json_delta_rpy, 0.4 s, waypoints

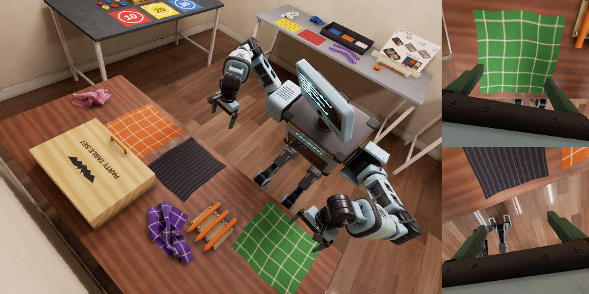R 470 -337 240, 0 0 -100, 0 -100 0, 110. L 585 247 196, 13 -4 -99, -7 -100 3, 110. Base. Camera 1125 153 1005, -53 -37 -76, -72 66 19

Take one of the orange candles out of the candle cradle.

{"right": {"position": {"x": -57.3, "y": -88.4, "z": 12.2}, "rotation": {"roll": 12.2, "pitch": -6.6, "yaw": -2.3}}, "left": {"position": {"x": 2.3, "y": -2.9, "z": 8.8}, "rotation": {"roll": 1.9, "pitch": -0.6, "yaw": 0.0}}}
